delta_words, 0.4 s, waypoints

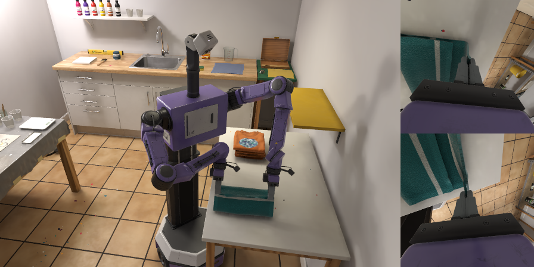R 90 978 1019, -6 93 -36, -14 -36 -92, 4. L 347 978 979, -6 93 -35, -14 -36 -92, 7. Base. Camera 1094, 0 53 85, 100 0 0

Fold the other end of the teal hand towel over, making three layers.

R right 6 up 1 near 9 tipaway 1 close 2 L right 6 near 10 tipaway 1 open 1 B491500500
